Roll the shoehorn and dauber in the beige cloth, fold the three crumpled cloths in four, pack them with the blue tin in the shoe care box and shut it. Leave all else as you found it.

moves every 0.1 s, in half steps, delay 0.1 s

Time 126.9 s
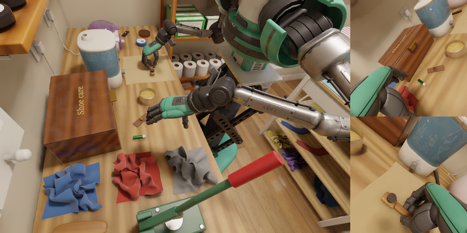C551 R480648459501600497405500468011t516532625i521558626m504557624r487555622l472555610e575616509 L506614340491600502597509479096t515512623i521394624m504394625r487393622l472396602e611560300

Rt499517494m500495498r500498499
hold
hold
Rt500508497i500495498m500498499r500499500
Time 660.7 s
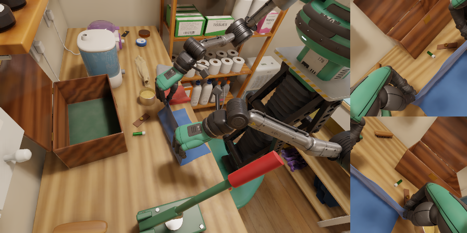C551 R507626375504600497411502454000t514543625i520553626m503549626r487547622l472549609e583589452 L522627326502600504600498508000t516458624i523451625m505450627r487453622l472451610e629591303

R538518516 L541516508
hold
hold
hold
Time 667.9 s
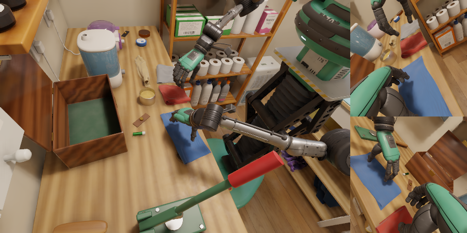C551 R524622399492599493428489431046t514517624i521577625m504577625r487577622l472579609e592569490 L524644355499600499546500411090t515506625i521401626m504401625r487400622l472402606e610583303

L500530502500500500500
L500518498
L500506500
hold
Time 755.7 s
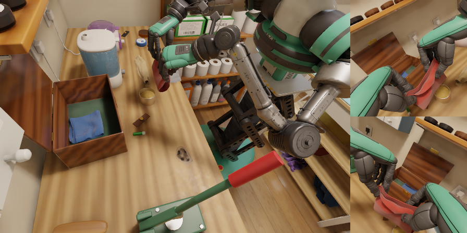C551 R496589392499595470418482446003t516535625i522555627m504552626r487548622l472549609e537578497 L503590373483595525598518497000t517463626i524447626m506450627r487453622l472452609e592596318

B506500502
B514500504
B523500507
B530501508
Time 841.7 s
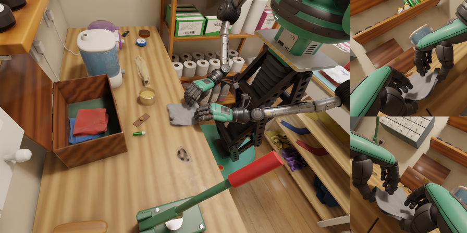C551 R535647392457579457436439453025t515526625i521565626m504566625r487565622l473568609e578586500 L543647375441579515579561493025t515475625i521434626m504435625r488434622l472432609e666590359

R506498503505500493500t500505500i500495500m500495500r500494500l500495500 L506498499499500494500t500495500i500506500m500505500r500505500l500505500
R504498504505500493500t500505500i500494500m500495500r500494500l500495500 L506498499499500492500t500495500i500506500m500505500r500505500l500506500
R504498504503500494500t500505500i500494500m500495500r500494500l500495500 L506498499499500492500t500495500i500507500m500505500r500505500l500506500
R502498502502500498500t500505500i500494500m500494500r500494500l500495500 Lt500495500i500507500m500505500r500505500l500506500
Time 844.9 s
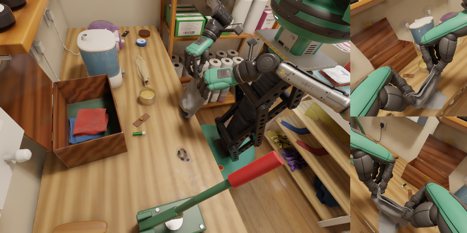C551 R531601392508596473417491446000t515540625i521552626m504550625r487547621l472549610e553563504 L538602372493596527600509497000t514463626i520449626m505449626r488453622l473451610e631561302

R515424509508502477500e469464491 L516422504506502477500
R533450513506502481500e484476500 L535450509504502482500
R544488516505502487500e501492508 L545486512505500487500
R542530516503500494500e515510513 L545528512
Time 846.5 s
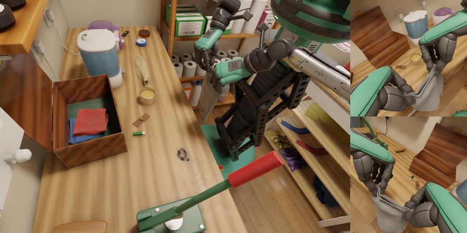C551 R542598395521595477416505445000t516540625i521552626m504550625r487547621l472549610e552561506 L550599375506595531600494497000t514463626i520449626m505449626r488453622l473451610e633556299

hold
hold
hold
hold
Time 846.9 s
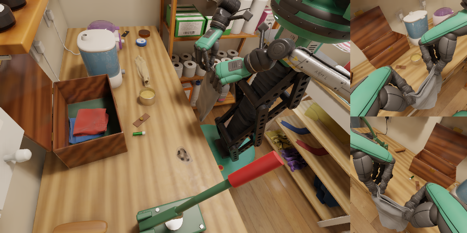C551 R542598395521595477416505445000t516540625i521552626m504550625r487547621l472549610e552561506 L550599375506595531600494497000t514463626i520449626m505449626r488453622l473451610e633556299

hold
hold
hold
R494466497500502502500 L495464494498500502500
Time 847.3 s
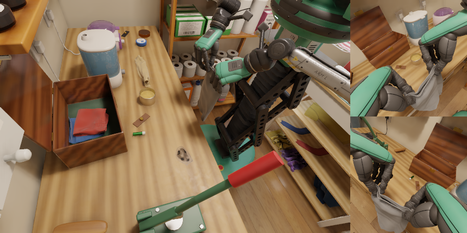C551 R542598395521595477416505445000t516540625i521552626m504550625r487547621l472549610e552561506 L550599375506595531600494497000t514463626i520449626m505449626r488453622l473451610e633556299

R487436489498502504500 L489434485498500504500
R460442476499502506500 L461440472499500508500
R432474462499500506500 L432470460499500508500
R411490456499502506500 L413488452499500508500
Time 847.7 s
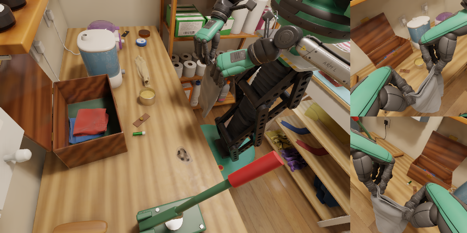C551 R536589391518595476416502445000t516540625i521552626m504550625r487547621l472549610e548559500 L544590371503595530600498497000t514463626i520449626m505449626r488453622l473451610e630554298

R407494455499502506500e474490454 L409490450499500508500
R407494457499502506500 L409490450499500508500
R409494456499502508500 L409490452497500508500
R407498457499502508500 L407494453497500508500
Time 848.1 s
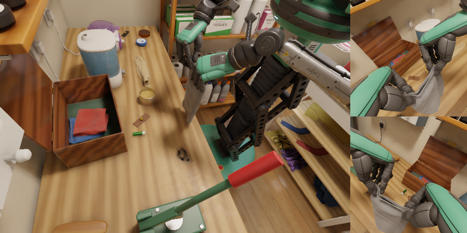C551 R518588381515596475416498445000t516540625i521552626m504549625r487547621l472549610e543558491 L526588361500596529600502497000t514463626i520449626m505449626r488453622l473451610e622556301

R401504457499502508500 L405500451499500508500
R399508457499502508500 L401506451499500510500
R397508458497502508500 L399506451497498510500
R397508458497502508500e486484439 L401506451497498508500
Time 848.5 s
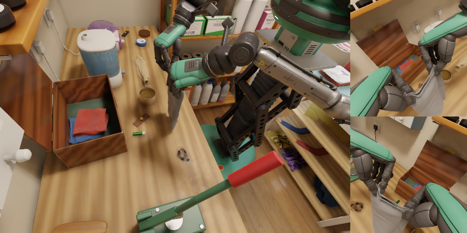C551 R500588372510596474417494445000t516540625i521552626m504549625r487547621l472549610e540556479 L507589352495596528600506496000t514463626i520449626m505449626r488453622l473451610e611559305

R404508461499502508500e488482439 L405506455497498508500
R431518474499502508500e494490456 L433516468499500508500
R463528489499502508500 L464526483499500508500
R486522501 L487520493
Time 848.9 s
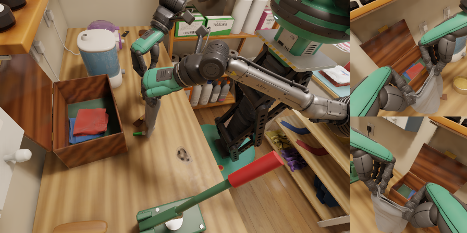C551 R486592366507596472417490445000t516540625i521552626m504549625r487547621l472549610e538554470 L493593346492596527599510496000t514463626i520449626m505449626r488453622l473451610e603560310

R494510505
hold
L498500498498498502500
hold
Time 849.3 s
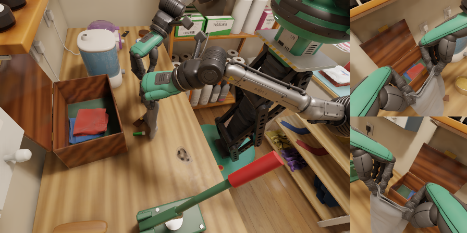C551 R486592366505596472417489445000t516540625i521552626m504549625r487547621l472549610e539555470 L493593346490596527599511496000t514463626i520449626m505450626r488453622l473451610e603561310

hold
hold
hold
hold
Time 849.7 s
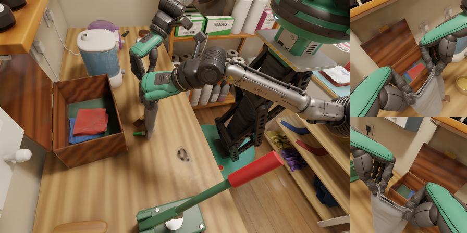C551 R486593366505596472417489445000t516540625i521552626m504549625r487547621l472549610e539555470 L493593346490596527599511497000t514463626i520449626m505449626r488453622l473451610e603561310

hold
hold
hold
hold
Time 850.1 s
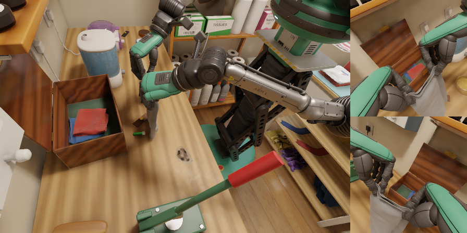C551 R486593366505596472417489445000t516540625i521552626m504549625r487547621l472549610e539555470 L493593346490596527599511497000t514463626i520449626m505449626r488453622l473451610e604561310

hold
hold
hold
hold
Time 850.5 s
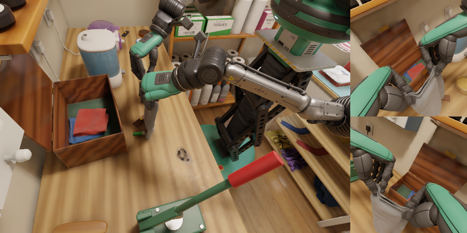C551 R486593366505596472417489445000t516540625i521552626m504549625r487547621l472549610e539555470 L493593346490596527599511497000t514463626i520449626m505449626r488453622l473451610e604561310

hold
hold
hold
hold
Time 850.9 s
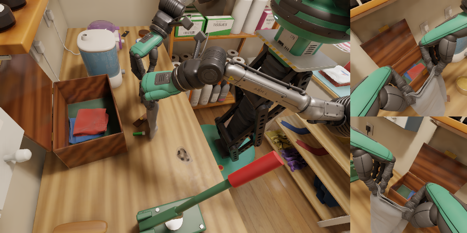C551 R486593366505596472417489445000t516540625i521552626m504549625r487547621l472549610e539555470 L493593346490596527599511497000t514463626i520449626m505449626r488453622l473451610e604561310

hold
hold
hold
hold
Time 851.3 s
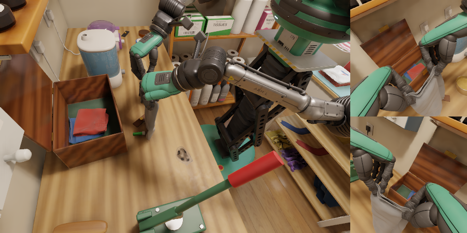C551 R486593366505596472417489445000t516540625i521552626m504549625r487547621l472549610e539555470 L493593346490596527599511497000t514463626i520449626m505449626r488453622l473451610e604561310

hold
hold
hold
R511508509500502502500 L512506503498500502500
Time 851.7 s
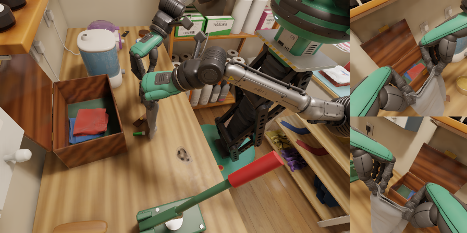C551 R486593366505596472417489445000t516540625i521552626m504549625r487547621l472549610e539555470 L493593346490596527599511497000t514463626i520449626m505449626r488453622l473451610e604561310

R527514513498502504500 L529514507498500504500
R546524518499502508500 L547522512499500508500
R554532521499502510500 L556528515497500510500
R562540522499500510500 L564538516497500510500
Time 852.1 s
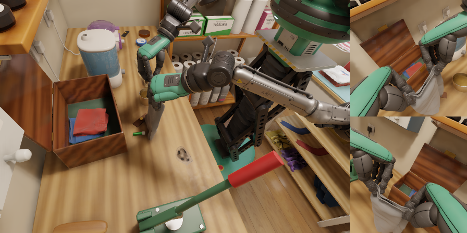C551 R493596368501596471417484446000t516540625i521552626m504549625r487547621l472549610e541559476 L501597348486596525599515497000t514463626i520449626m505450626r488453622l473451610e612562307

R564546522499500508500 L566544516497500510500
R558546521499500508500 L560544514497500510500
R550544517499502508500 L549540513497500510500
R542542516499502508500 L543538510497500508500
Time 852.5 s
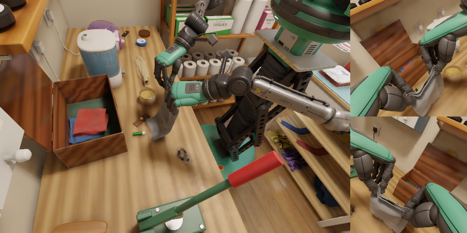C551 R505604371495595469419479446000t515540625i521552626m504549625r487547621l472549610e546566483 L513605351480595524598521496000t514463626i520449626m505450626r488453622l473451610e624564305

R542542516499502508500 L541540510497500508500e542500496
R544546518497500510500 L543544510497500510500e546504498
R548552518497500510500e533528525 L547548512497500512500
R550556517497500512500e536532523 L551552513497500512500
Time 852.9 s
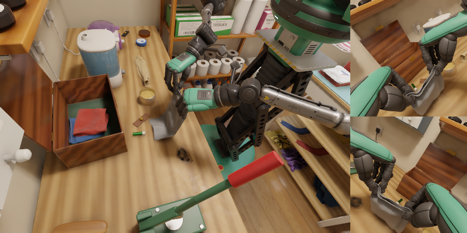C551 R514613374490594468420473446000t516540625i521552626m504549625r487547621l472549610e552572487 L522614354474594522596527496000t514463626i520449626m505450626r488453622l473451610e633565304

R550554517497502512500e540532520 L549552511495500513500
R548556516497502512500 L547554512495500513500
R544556516497502512500 L543554512495500515500
R542556514497500514500 L541554512497500514500
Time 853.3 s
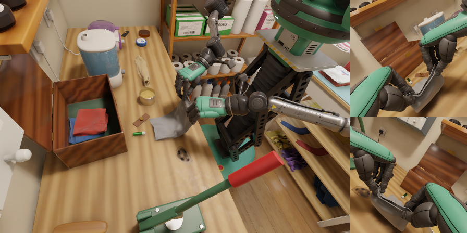C551 R523623376482592466422465448000t515540625i521552626m504549625r487547621l472549610e560579491 L531624356467592520594535495000t514463626i520449626m505450626r488453622l473451610e644570309

R544558516495500515500 L543558512495500515500
R554568515494500519500 L551566513494500521500
R562578518492500525500e571540507 L560576516492500525500
R564576516493500527500e566534502 L562576516492500525500
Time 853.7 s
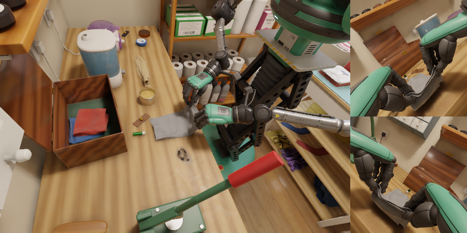C551 R532636379471588462427454449000t515540625i521552626m504549625r487547621l472549610e572586493 L540637359455588517588547494000t514463626i520449626m505450626r488453622l473451610e659579323

R553562513494500523500 L552562515494500521500
R533536507 L531538509
R512516503498500504500 L510516503498500504500
hold
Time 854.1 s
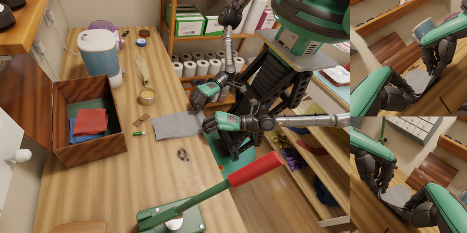C551 R540644381462583460432445451000t515540625i521552626m504549625r487547621l472549610e579589493 L547645361447583515583555492000t514463626i520449626m505450626r488453622l473451610e668583338

hold
hold
hold
hold
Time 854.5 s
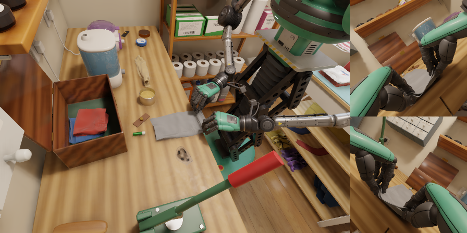C551 R539645381462583460433445451000t515540625i521552626m504549625r487547621l472549610e579589493 L547645361447583515583555492000t514463626i520449626m505450626r488453622l473451610e668584338

R490476499503500490500 L490474497503500492500
R478454498506500481500 L479452494504500482500
R469440495506500479500 L471438491506500479500
R469442495506500481500 L471442491506500481500
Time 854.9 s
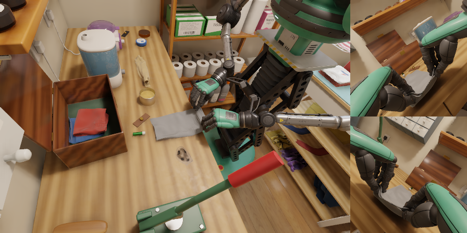C551 R537637380470588462428453449000t515540625i521552626m504549625r487547621l472549610e575587494 L544638360455587517588547494000t514463626i520449626m505450626r488453622l473451610e662579325

R470442497506500483500e452474503 L471442493504500482500
R470440499504500484500e450470501 L471440495504500482500
R468438501504500482500 L472436497504500482500
R466434503506502479500 L470432499506500479500
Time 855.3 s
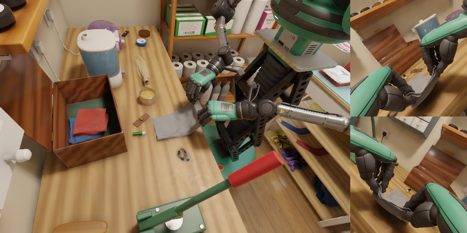C551 R531626380481592465423464448000t515540625i521552626m504549625r487547621l472549610e566581494 L539626359466592520593536495000t514463626i520449626m505450626r488453622l473451610e651570311

R464430505508502477500 L470430501506500477500
R469430507508500477500 L470430503506500477500
R473428515506500477500e454456506 L477428510506500477500
R482428520506500477500e459456510 L485426515506500477500
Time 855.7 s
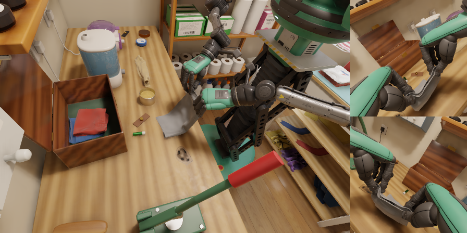C551 R526612381495595469418478446000t516540625i521552626m504549625r487547621l472549610e557574494 L533613360480595524598521497000t514462626i520449626m505450626r488453622l473451610e640563304

R488426523506502477500e463458510 L490424519506500479500
R490428525508500479500 L492428521506502479500
R501436528506500483500 L502436524504502482500
R511446529505500485500 L515446527503500486500
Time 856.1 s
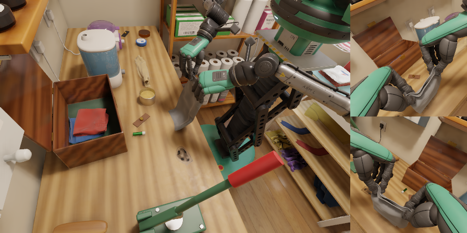C551 R526598385508596473417492445000t516541625i521552626m504549625r487547621l472549610e551566496 L533599365494596528600507497000t514462626i520449626m505450626r488453622l473451610e631562302

R517454533505502485500 L521452528503500488500
R523458534505502487500 L525458530503500488500
R542478540503502490500 L544476536503500490500
R561504544503502490500 L562504540503500490500
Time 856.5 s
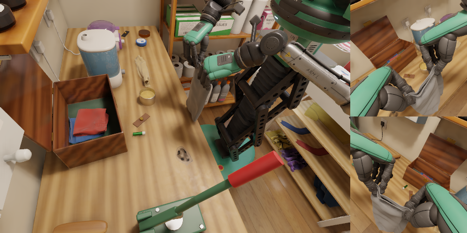C551 R531590392516596475416500446000t516541625i521552626m504549625r487547621l472549610e550563501 L539591371501596529600499497000t514462626i520449626m505450626r488453622l473451610e628561303

R560540536503500492500 L561538532503500492500
R544564522503500494500 L546564520501500494500
R521582510e526516516 L523580506
R504582504 L504582498
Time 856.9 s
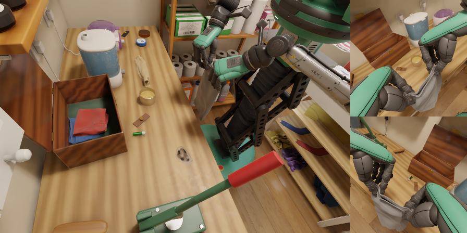C551 R541601397521595477416505445000t516541625i521552626m504549625r487547621l472549610e556566506 L549602376506595531600495497000t514462626i520449626m505450626r488453622l473451610e634563303

R494556503 L496556496
R494526503
hold
hold
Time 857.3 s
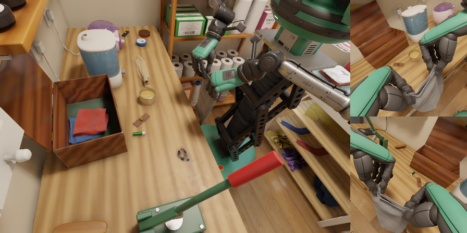C551 R541608396521595477417505445000t516541625i521552626m504549625r487547621l472549610e558567507 L548609376506595531600495497000t514462626i520449626m505449626r488453622l473451610e635564304

hold
hold
hold
hold
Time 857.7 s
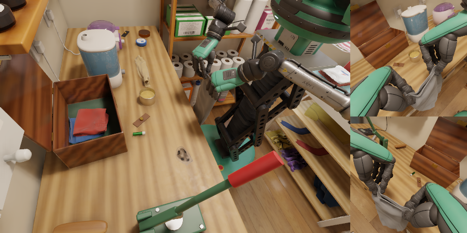C551 R541608396521595477416505445000t516541625i521552626m504549625r487547621l472549610e558567507 L549609376506595531600495497000t514462626i520449626m505449626r488453622l473451610e635564304

hold
hold
hold
R494522501 L496522496
